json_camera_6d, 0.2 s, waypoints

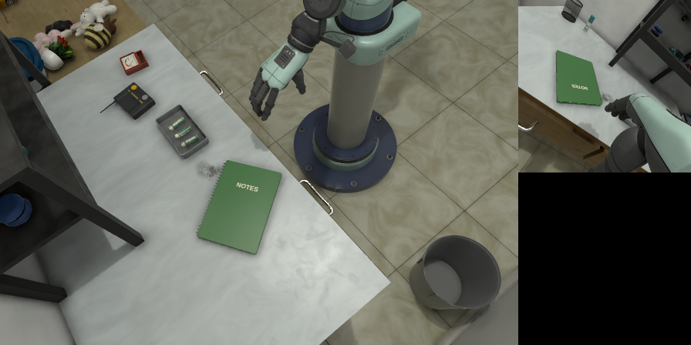R 56 -165 827, 5 48 88, -80 54 -25, 96, tips 15 -12 123, 21 106 124, 4 106 125, -13 107 122, -28 104 102. Camera 940, -12 -43 -89
{"arm": {"position": [0.056, -0.165, 0.827], "rotation": [0.597, 0.690, -0.409, -0.801, 0.543, -0.253], "gripper": 0.096, "thumb": [0.015, -0.012, 0.123], "index": [0.021, 0.106, 0.124], "middle": [0.004, 0.106, 0.125], "ring": [-0.013, 0.107, 0.122], "little": [-0.028, 0.104, 0.102]}}

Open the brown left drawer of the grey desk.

{"arm": {"position": [0.098, -0.127, 0.851], "rotation": [0.597, 0.687, -0.415, -0.802, 0.526, -0.282], "gripper": 0.096, "thumb": [0.015, -0.012, 0.123], "index": [0.021, 0.106, 0.124], "middle": [0.004, 0.106, 0.125], "ring": [-0.013, 0.107, 0.122], "little": [-0.028, 0.104, 0.102]}}
